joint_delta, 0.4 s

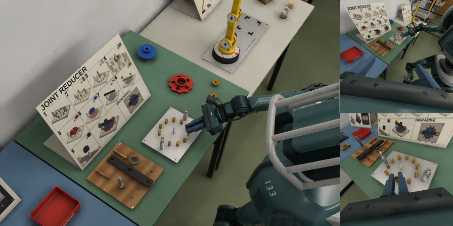R joints -39 48 13 135 -139 36 6, 376 -283 64, 77 31 -55, 37 -93 -1, 10. L joints 23 61 12 114 -57 93 -42, 368 266 321, 13 -85 -51, -99 -13 -3, 110. Torso joints 380. Base. Camera 303 569 1363, 10 -57 -82, -97 -24 4

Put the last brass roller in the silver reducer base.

R502497493492498493494490 B500500500
